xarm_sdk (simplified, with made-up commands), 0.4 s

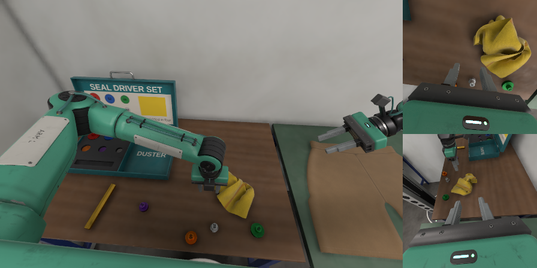R 516 -354 260, -8 82 -57, 100 9 0, 40. L 409 4 100, 0 0 -100, 1 -100 0, 47. Base. Head 5 47. Camera 135 5 682, 68 6 -73, 9 -100 0
right.set_servo_cartesian([515.8, -353.5, 259.6, 179.9, -55.0, 95.5])
right.set_gripper_position(312)
left.set_servo_cartesian([409.2, 4.1, 99.9, -180.0, 0.1, 0.6])
left.set_gripper_position(366)
base.move(0.0, 0.0, 0.0)
head.move(5.1, 47.1)

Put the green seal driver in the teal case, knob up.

right.set_servo_cartesian([515.8, -353.4, 259.6, 179.8, -55.0, 95.5])
left.set_servo_cartesian([362.4, -85.2, 98.3, -180.2, 0.2, 0.6])
base.move(-0.1, 0.1, 0.0)
head.move(5.2, 47.1)
